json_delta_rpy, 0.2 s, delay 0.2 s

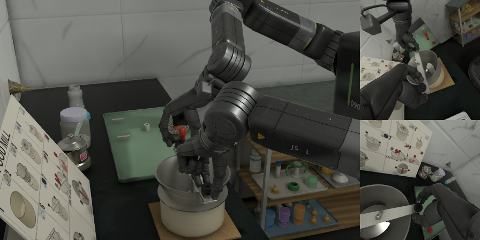R 521 -77 155, 0 -1 -100, 79 -61 0, 34, tips 15 22 124, 24 71 126, 6 71 126, -10 41 62, -21 39 56. L 520 119 157, 0 1 -100, -16 99 1, 34, tips 15 -22 124, 24 -71 125, 7 -71 125, -10 -41 61, -22 -40 55. Base. Camera 739 738 589, -23 -88 -41, -97 26 -1

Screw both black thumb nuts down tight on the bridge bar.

{"right": {"position": {"x": 0.3, "y": 0.4, "z": -0.5}, "rotation": {"roll": 0.0, "pitch": -0.2, "yaw": 17.7}, "grip": 0.36, "ring": {"ring_x": 0.0, "ring_y": -0.2, "ring_z": 1.4}}, "left": {"position": {"x": -0.5, "y": 0.0, "z": 0.0}, "rotation": {"roll": 0.5, "pitch": 0.1, "yaw": 17.4}, "grip": 0.36, "ring": {"ring_x": 0.1, "ring_y": 0.1, "ring_z": 1.5}}}
